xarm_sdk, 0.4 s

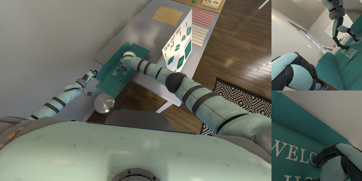R 520 144 815, 0 0 -100, 86 51 0, 37, tips 12 15 104, 18 64 105, 3 64 105. L 428 327 834, 62 -24 -75, -69 28 -67, 0, tips 13 -33 105, 17 -42 105, 3 -42 106. Base. Head 6 63. Camera 88 8 1400, 39 4 -92, 10 -100 -1
right.set_servo_cartesian([520.0, 144.1, 814.8, -180.0, -0.3, 120.7])
right.set_gripper_position(387)
right.move_thumb(12.3, 14.9, 104.4)
right.move_index(17.9, 64.1, 105.1)
right.move_middle(3.4, 64.3, 105.0)
left.set_servo_cartesian([427.8, 327.0, 833.7, -138.2, 0.3, -111.8])
left.set_gripper_position(0)
left.move_thumb(12.8, -32.7, 105.1)
left.move_index(17.5, -41.8, 105.4)
left.move_middle(3.5, -41.7, 105.5)
base.move(0.0, 0.0, 0.0)
head.move(5.7, 63.0)

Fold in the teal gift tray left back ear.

right.set_servo_cartesian([520.2, 142.8, 806.1, -180.1, -0.1, 120.4])
right.set_gripper_position(382)
right.move_thumb(15.3, 15.9, 104.4)
right.move_index(17.9, 64.6, 105.7)
right.move_middle(3.3, 65.2, 105.3)
left.set_servo_cartesian([413.7, 290.8, 839.8, -137.7, 0.4, -112.4])
left.move_thumb(13.3, -37.9, 103.6)
left.move_index(17.5, -38.6, 104.9)
left.move_middle(3.5, -40.9, 104.6)
